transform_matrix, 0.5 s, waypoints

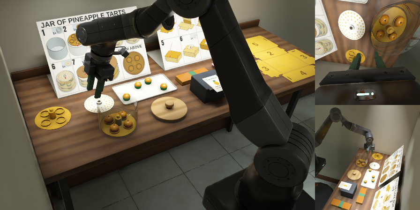R 614 289 131, 6 25 -97, -98 -19 -11, 40. Base. Camera -199 518 739, 67 -40 -63, -48 -87 4
matrix: 0.208 -0.976 0.060 0.614 -0.951 -0.187 0.246 0.289 -0.229 -0.108 -0.967 0.131; gripper: 0.040
base: 0.000 0.000 0.000

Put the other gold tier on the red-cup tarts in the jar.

matrix: -0.274 -0.934 0.229 0.648 -0.848 0.347 0.400 0.363 -0.453 -0.085 -0.887 0.114
